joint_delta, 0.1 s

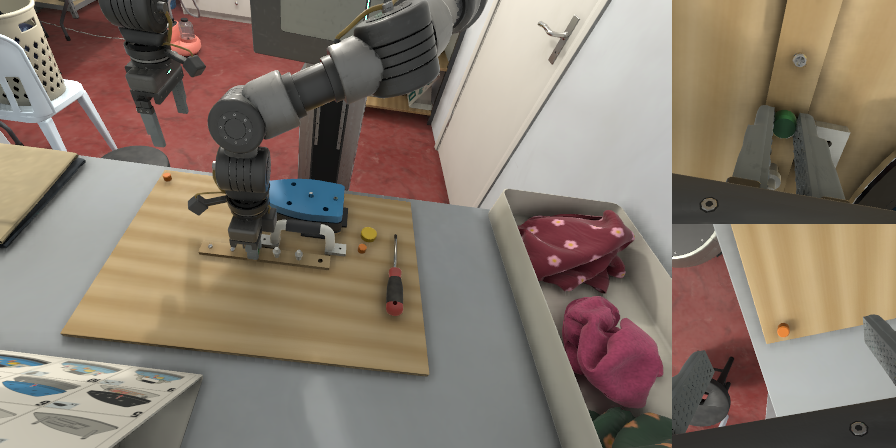R joints 122 37 -125 137 -62 7 -93, 390 -260 964, 0 0 -100, 99 11 0, 110. L joints 91 -14 -120 63 -63 14 -94, 543 -46 814, 0 0 -100, -99 -10 0, 16. Torso joints 713. Camera 917 126 1367, -66 -3 -75, -17 98 11

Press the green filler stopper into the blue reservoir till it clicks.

R500500500501500500501500 L518505512516489506507492
